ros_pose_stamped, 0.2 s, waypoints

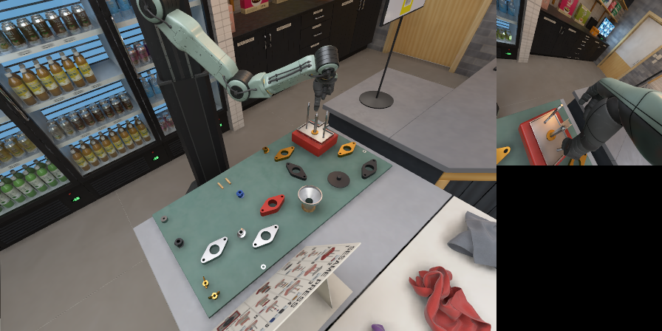R 334 538 1091, -1 1 -100, -81 58 1, 66, tips 23 7 147, 24 112 150, 6 72 134, -14 49 80. Base. Camera 1157 55 1685, -68 12 -72, 27 96 -10
pose: {position: {x: 0.3344, y: 0.5382, z: 1.0912}, orientation: {x: 0.458, y: -0.889, z: -0.006, w: 0.002}}
gripper: {position: 0.0662}
thumb: {thumb_x: 0.0230, thumb_y: 0.0066, thumb_z: 0.1475}
index: {index_x: 0.0242, index_y: 0.1123, index_z: 0.1499}
middle: {middle_x: 0.0059, middle_y: 0.0716, middle_z: 0.1339}
ring: {ring_x: -0.0135, ring_y: 0.0486, ring_z: 0.0799}
base: {forward: 0.0000, left: 0.0000, turn_left: 0.000}

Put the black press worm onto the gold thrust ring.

pose: {position: {x: 0.3343, y: 0.5381, z: 1.0912}, orientation: {x: 0.458, y: -0.889, z: -0.006, w: 0.002}}
gripper: {position: 0.1118}
thumb: {thumb_x: 0.0200, thumb_y: -0.0114, thumb_z: 0.1475}
index: {index_x: 0.0293, index_y: 0.1216, index_z: 0.1504}
middle: {middle_x: 0.0079, middle_y: 0.1166, middle_z: 0.1509}
ring: {ring_x: -0.0135, ring_y: 0.0486, ring_z: 0.0800}
base: {forward: 0.0001, left: 0.0000, turn_left: 0.000}
